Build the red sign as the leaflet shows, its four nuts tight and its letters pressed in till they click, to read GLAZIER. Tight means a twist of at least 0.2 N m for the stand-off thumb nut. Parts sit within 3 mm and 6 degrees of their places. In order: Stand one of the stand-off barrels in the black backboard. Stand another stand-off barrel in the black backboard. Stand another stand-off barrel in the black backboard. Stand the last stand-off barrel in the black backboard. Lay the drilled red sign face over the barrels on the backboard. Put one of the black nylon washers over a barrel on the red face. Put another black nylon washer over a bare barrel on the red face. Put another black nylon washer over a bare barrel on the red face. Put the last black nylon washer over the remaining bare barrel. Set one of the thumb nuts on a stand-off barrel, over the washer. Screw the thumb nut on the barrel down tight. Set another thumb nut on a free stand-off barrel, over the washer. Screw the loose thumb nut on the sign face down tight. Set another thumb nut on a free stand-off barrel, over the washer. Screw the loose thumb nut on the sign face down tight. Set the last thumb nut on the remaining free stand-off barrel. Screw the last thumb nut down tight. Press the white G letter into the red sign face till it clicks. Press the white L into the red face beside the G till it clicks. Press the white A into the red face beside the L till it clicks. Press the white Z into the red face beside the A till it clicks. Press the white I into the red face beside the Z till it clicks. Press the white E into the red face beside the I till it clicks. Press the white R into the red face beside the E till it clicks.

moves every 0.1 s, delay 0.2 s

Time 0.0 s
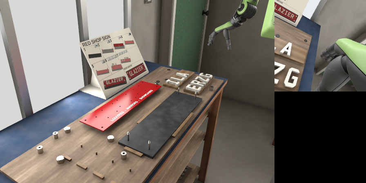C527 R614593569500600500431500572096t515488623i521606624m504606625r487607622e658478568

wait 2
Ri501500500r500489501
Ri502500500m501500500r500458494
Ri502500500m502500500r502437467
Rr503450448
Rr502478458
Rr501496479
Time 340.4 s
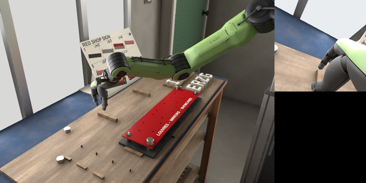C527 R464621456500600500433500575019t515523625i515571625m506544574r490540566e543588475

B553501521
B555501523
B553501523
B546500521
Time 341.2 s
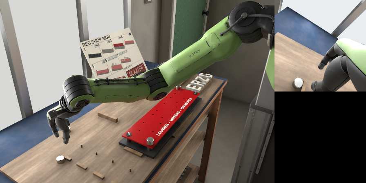C527 R438622401500600500424500566019t515523625i515571625m506544574r490540566e514588431

hold
hold
R499501497
hold
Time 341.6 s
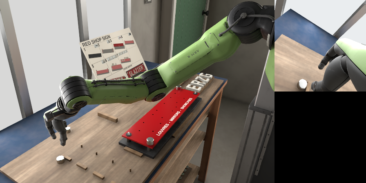C527 R438621402500600500425500566019t515523625i515571625m506544574r490540566e514588432

hold
hold
R501520497500495500500
R501541495500490500500
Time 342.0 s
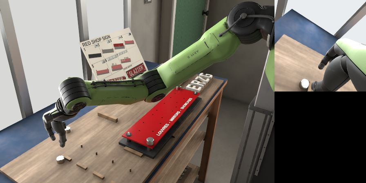C527 R438621401500600500424500565019t515523625i515571625m506544574r490540566e514588431

R502543497500490500500
R501533499500492500500
R500518499
R500505499
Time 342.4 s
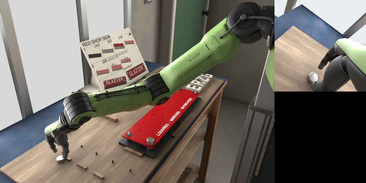C527 R439636400500600500417500555019t515523625i515571625m506544574r490540566e519594432

R500501499500500501500
hold
R500500500500500500500
Rt501505500i500497500
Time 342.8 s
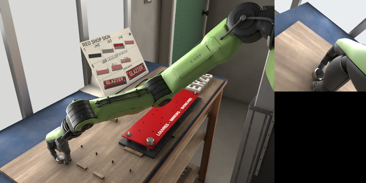C527 R439639400500600500415500553019t514523625i515570625m506544574r490540566e519594432

Rt501506500i500496500
Rt501506500i500496500
Rt500506500i499496500
Rt500505500i500496500
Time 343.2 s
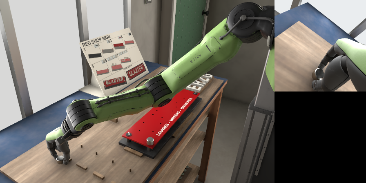C527 R439639400500600500415500553014t515527625i516568625m506544574r490540566e519594432

Rt500505500i500495500
R500501501t500503499i500498499
R500498501t501508497i501493498m500500499r500500498
R500484501500504500500t501513496i501489497m500500497r500500497
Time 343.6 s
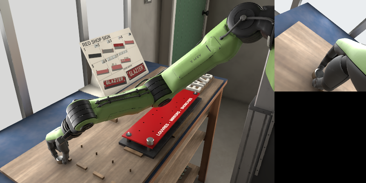C527 R439639400500600500415500553010t515530625i515565626m506544574r490540566e519594432

R501467500500507500500t501514496i502487496
R510459496500507500500m500500497r500500497
R521462492500505500500m500500497r500500497
R534477487500499500500m500500497
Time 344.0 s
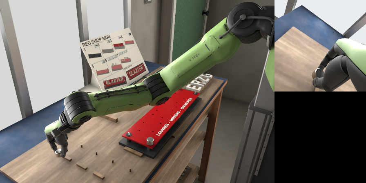C527 R440627399500600500420500560008t515531624i515564625m506544571r490540563e517591432

R543492483500493500500m500500497r500500497
R547500482500488499500
R546501482500485499500m500500497r500501497
R542501483500483499500
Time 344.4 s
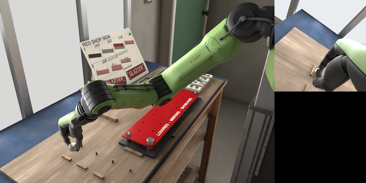C527 R457621392499600500415499553008t515531624i515564625m506544568r490540559e522596436

R538501484500482499500m500500497r500501498
R535501484500482499500
R533501485500483499500m500501498r500501499
R532501486500483499500
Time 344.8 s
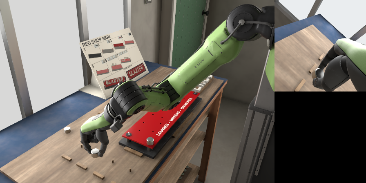C527 R474621386499600500404499529008t515531624i515564625m507544564r490541557e530602439

R531501487500483499500
R530501488500483500500t502513496m500500499r500501499
R528501488500484500500
R517500492500490499500
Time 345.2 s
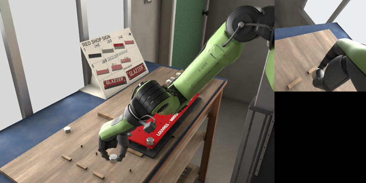C527 R487621380500600500400500503009t515531624i515564625m507545563r490542556e537607441

hold
hold
hold
B500500498
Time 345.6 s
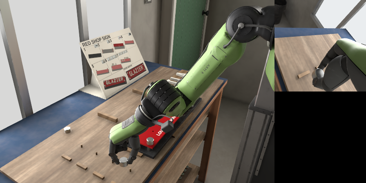C527 R492621378500600500400500495008t515531624i515564625m507545562r490543556e540609441

B498500489
B493500473
B489500456
R501499503 B487501444
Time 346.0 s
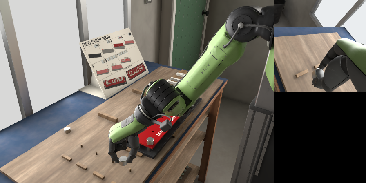C527 R491621381500600501400500497008t515531624i515564625m507545562r490543556e540609442

B485501438
B485501440
B488501449
B491500464
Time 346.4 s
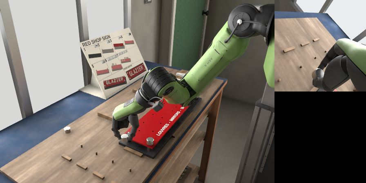C527 R492621410500600500401500514008t515531624i515564625m507545562r490543556e549609459

R500500499500500500500 B495500483
hold
R499500498
hold
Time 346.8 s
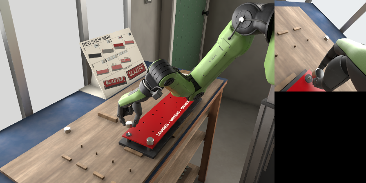C527 R494621425500600500403500523008t515531624i515564625m507545562r490543556e558609471

hold
hold
R500500500
R500503499500499500500
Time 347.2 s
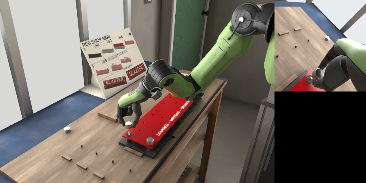C527 R494621424500600500403500523008t515531624i515564625m507545562r490543556e558609470

R500505499
R500505499500498500500
R500505499
R501505499500499500500
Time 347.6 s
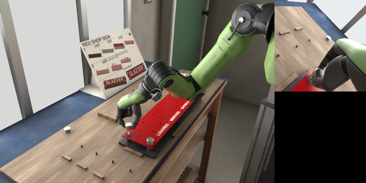C527 R494623424500600500402500521008t515531624i515564625m507545562r490543556e558609471

R500505499500498500500
R500505499
R500505499500499500500
R500505499500499500500
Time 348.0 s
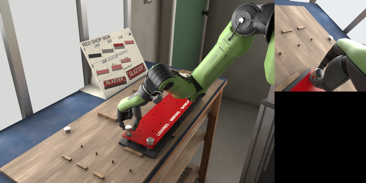C527 R494625423500600500402500519008t515531624i515564625m507545562r490543556e560610471

R500505499500499500500
R500505500500499500500
R501505500500499500500
hold
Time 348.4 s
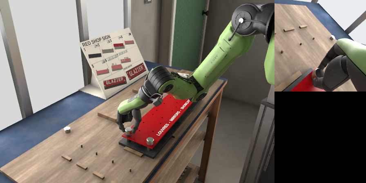C527 R494627423500600500402500518008t515531624i515564625m507545562r490543556e561610471

R500504501
hold
hold
Rt501509498i501491498m500500501r500500501
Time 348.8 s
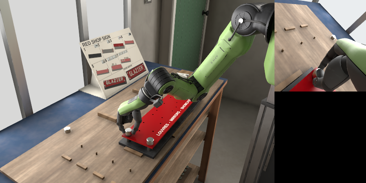C527 R494628423500600500401500517008t515532624i515564625m507545562r490543556e562610472

Rt500498500i500502500m500500502r500499502
Rt500495500i501505500m500500503
Rt495496500i505503500r500499502
Rt490500500i510500500m500500502r500500502
Rt486505500i513495500m500500502r500500502
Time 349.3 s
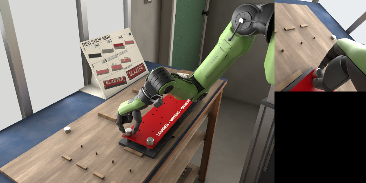C527 R494628423500600500401500517012t515529624i515567625m507545564r490542557e562610472

Rt488507500i511494500r500500502
Rt496509499i504492499m500500502
Rt505511499i497490498
Rt510513499i493487497r500500501
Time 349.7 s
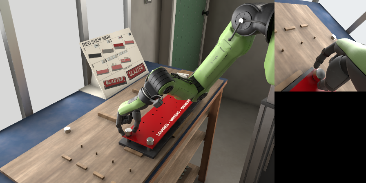C527 R494628423500600500401500517007t500533624i530563625m507545567r490542560e562610472

Rt512508500i495491498
Rt511508499i495492497
Rt511508498i495493497
Rt511509497i494492496m500500501
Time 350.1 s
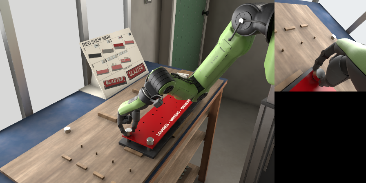C527 R494628423500600500401500517001t503536625i527559625m507545568r490542561e562610472

Rt512510497
Rt512511496i495491496
Rt512512496i495490496
Rt511513496i495489496r500500501
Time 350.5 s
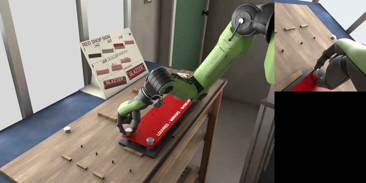C527 R494628423500600500401500517006t507533625i523562625m506545569r490542561e562610472

Rt509514496
Rt505500499i498501500
Rt503498499i499503500
Rt502496499i499504500
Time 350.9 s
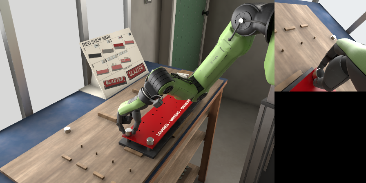C527 R494628423500600500401500517009t514531625i516564625m507545569r490542562e562610472

Rt498497500i502503500
Rt491499500i507501500
Rt486504500i513496500
Rt485507500i513493500
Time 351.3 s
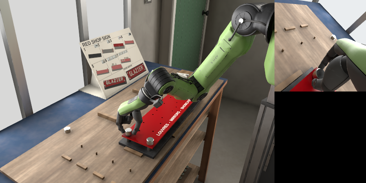C527 R494628423500600500401500517015t515527624i516569625m507545569r490542562e562610472

Rt492508500i508492499
Rt501510499i500491498
Rt509512499i495488497
Rt510512498i493488497
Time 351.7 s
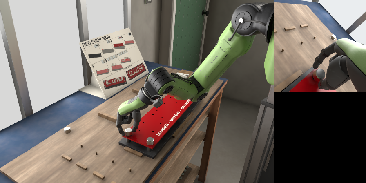C527 R494628423500600500401500517004t500534624i530561625m507545569r490542562e562610472

R500500500t511508499i495492498
Rt511508499i495492497
Rt512508498i495492496
Rt512509497i494492496
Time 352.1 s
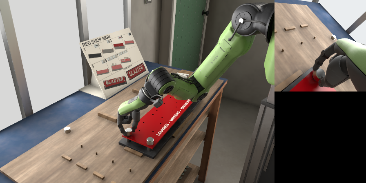C527 R494628423500600500401500517002t503536624i527559625m507545569r490542562e562610472

Rt512510496i494491496
Rt512512496i494490496
Rt511513496i495489496
Rt509514496
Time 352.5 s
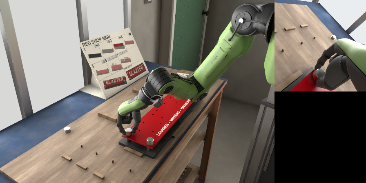C527 R494628423500600500401500517007t508532624i522563625m507545569r490542562e562610472

hold
Rt502499499i499501500
Rt501496499i499504500
Rt499496499
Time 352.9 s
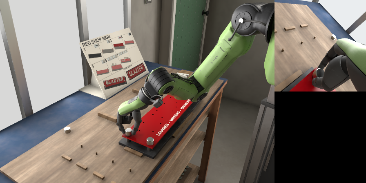C527 R494628423500600500401500517009t516531625i516565625m507545569r490542562e562610472

Rt494498500i505502500
Rt487502500i511498500
Rt485506500i514494500
Rt489508500i510493500
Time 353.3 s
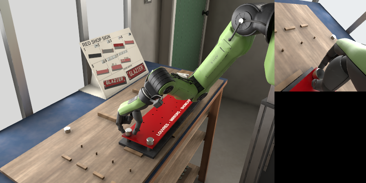C527 R494628423500600500401500517015t515527624i516568625m507545569r490542562e562610472

Rt498509500i503492499
Rt506512499i496489498
Rt510513498i494488496
Rt511509499i495492497
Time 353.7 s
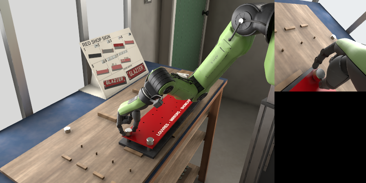C527 R494628423500600500401500517002t501535624i529560625m507545569r490542562e562610472

Rt511508499
Rt512508498i495493497
Ri494492497
Rt512510497i494492497
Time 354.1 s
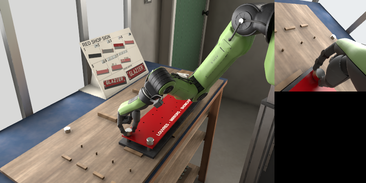C527 R494628423500600500401500517002t504535625i527559625m507545569r490542562e562610472

Rt511511496i494491496
Rt511512496i495490496
Rt510513495i496489496
Rt508514495
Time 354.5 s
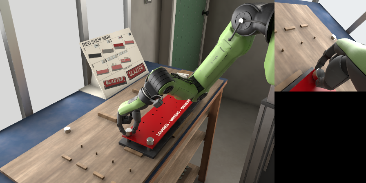C527 R494628423500600500401500517007t510532625i520563625m507545569r490542562e562610472

Rt503500499i498501500
Rt502497500i499504500
Rt501496500i499505500
Rt497497500i502503500
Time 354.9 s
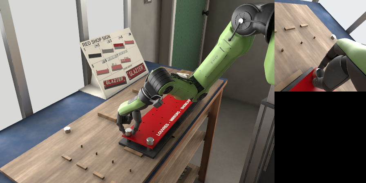C527 R494628423500600500401500517010t515530624i515565625m507545569r490542562e562610472

Rt490500500i509500500
Rt485504500i513495500
Rt486507500i513493500
Rt494509499i506492499
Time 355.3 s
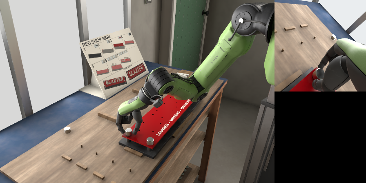C527 R494628423500600500401500517015t512527624i518569625m507545569r490542562e562610472

Rt503511499i498490498
Rt510513499i494488497
Rt512509500
Rt511508499i496492498
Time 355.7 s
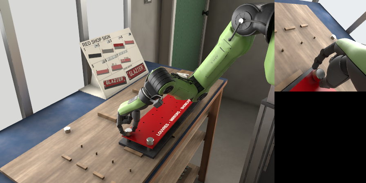C527 R494628423500600500401500517000t501536624i528559624m507545569r490542562e562610472

Rt511508498i495492497
Rt511508497i494492496
Rt512509497i494492496
Ri494491496
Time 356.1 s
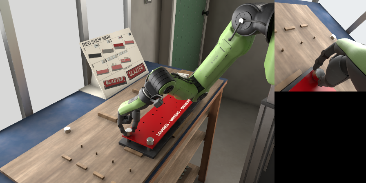C527 R494628423500600500401500517002t504536625i527560625m507545569r490542562e562610472

Rt512512496i495490496
Ri495489497
Rt510513495
Rt505500499i498500500
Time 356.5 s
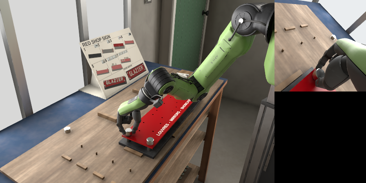C527 R494628423500600500401500517008t511532625i519564625m507545569r490542562e562610472

Rt503498500i500502500
Rt501496500i499504500
Rt499497500i501503500
Rt493499500i506501500
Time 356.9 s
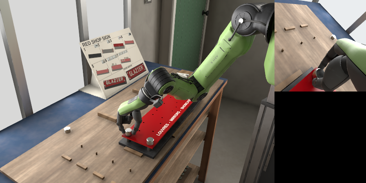C527 R494628423500600500401500517011t516530624i515567626m507545569r490542562e562610472

Rt487503500i512497500
Rt485507500i514494500
Rt490508500i509493499
R500500500t499509499i501491498
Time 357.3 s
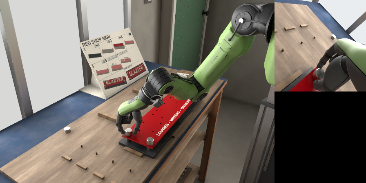C527 R494628423500600500401500517013t509528624i522568626m507545569r490542562e562610472

Rt507512499i495488497
Rt510512498i493488497
Rt511508499i495491498
Rt511508499i495492497
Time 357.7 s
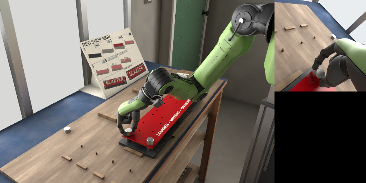C527 R494628423500600500401500517001t502536624i528559625m507545569r490542562e562610472

Rt511508498i495492496
Rt512509497i495492496
Rt512510496i494491496
Rt512511496i494490496
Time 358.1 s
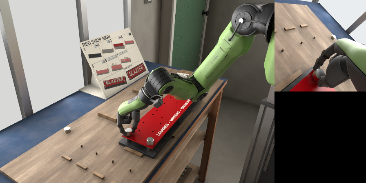C527 R494628423500600500401500517004t504534625i525561625m507545569r490542562e562610472

Rt512512496i495489496
Rt511514496i497488496
hold
Rt503500499i498501500
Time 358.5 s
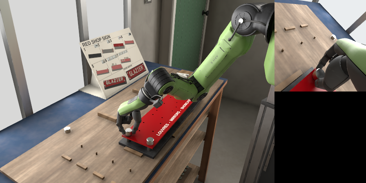C527 R494628423500600500401500517009t512531625i518564625m507545569r490542562e562610472

Rt502497499i499504500
Rt500497499i499504500
Rt495498500i503502500
Rt489501500i510499500
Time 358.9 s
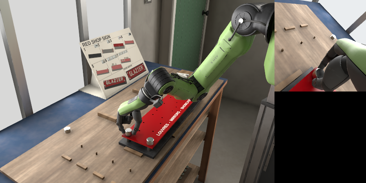C527 R494628423500600500401500517013t516529624i515567625m507545569r490542562e562610472

Rt485505500i514495500
Rt487507500i512493500
Rt495509500i504492499
Rt504511499i497490498
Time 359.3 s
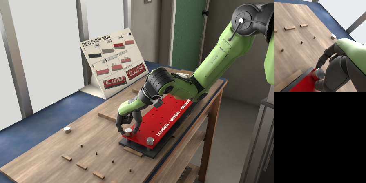C527 R494628423500600500401500517012t506529624i525567625m507545569r490542562e562610472

Rt510513498i493488496
Rt512509499i495491497
hold
Rt512508498i496492497
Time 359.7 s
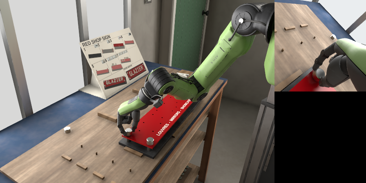C527 R494628423500600500401500517000t502537624i527559624m507545569r490542562e562610472

Ri495492497
Rt512509497i494492496
Rt512510496i494491496
Rt512511496i494490496
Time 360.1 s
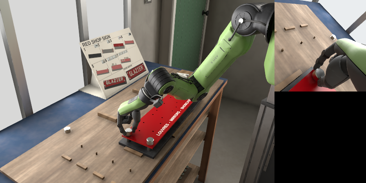C527 R494628423500600500401500517003t505535624i525561625m507545569r490542562e562610472

Rt511513496
Ri498488497
Rt504500499i498501500
Rt503497500i499503500
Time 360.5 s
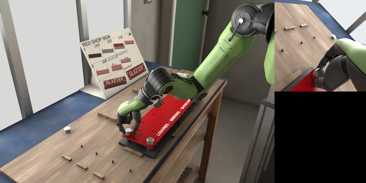C527 R494628423500600500401500517008t513531624i517564625m507545569r490542562e562610472

Rt502496500i499505500
Rt498497500i501503500
Rt491499500i507501500
Rt486504500i513496500
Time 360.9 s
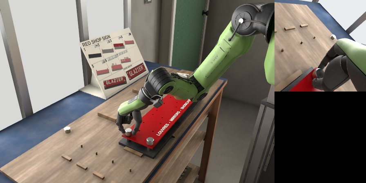C527 R494628423500600500401500517013t516528624i515568625m507545569r490542562e562610472

Rt486507500i514493500
Rt492508499i507492499
Rt501510499i499491498
Rt508512499i494488497
